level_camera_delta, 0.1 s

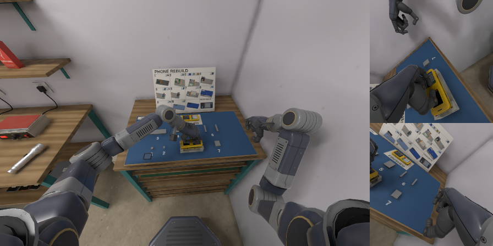R 306 460 361, -1 100 0, -8 0 100, 25, tips 16 19 107, 16 75 107, 6 43 74, -10 40 66, -21 39 59. L 34 549 377, 0 100 0, -100 0 -9, 3, tips 18 -33 106, 19 -58 108, 7 -44 64, -10 -41 58, -22 -41 52. Base. Camera 606, 0 72 69, 100 0 0

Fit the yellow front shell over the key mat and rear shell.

R500500500500500500501t500500500i500500500m500500500r500500500l500499500 L500505499500500500497t501498498i500503499m500500500r500500500l500500500 B500500500
